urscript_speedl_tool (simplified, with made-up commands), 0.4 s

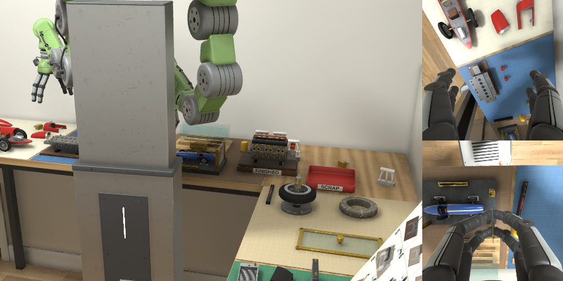R -164 620 1822, 0 100 0, -97 0 24, 0, tips 18 -6 145, 18 7 146, -18 6 146, -18 -6 146. L -620 525 1999, 0 100 0, 59 0 81, 126, tips 18 74 147, 18 -74 147, -18 -74 147, -18 74 147. Base. Camera 733, 0 34 94, 100 0 0

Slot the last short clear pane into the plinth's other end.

right: speedl(in_tool([0.002, 0.000, 0.069, 0.00, 0.00, 0.00]), a=5)
right: rq_move(255)
right: set_thumb([0.000, -0.013, 0.010])
right: set_index([0.000, 0.017, 0.016])
right: set_middle([0.000, 0.019, 0.022])
right: set_ring([0.000, -0.020, 0.020])
left: speedl(in_tool([0.000, 0.000, 0.000, 0.00, 0.00, 0.00]), a=5)
left: rq_move(0)
left: set_thumb([0.000, 0.000, 0.000])
left: set_index([0.000, 0.000, 0.000])
left: set_middle([0.000, 0.000, 0.000])
left: set_ring([0.000, 0.000, 0.000])
set_base([0.000, 0.000, 0.000])
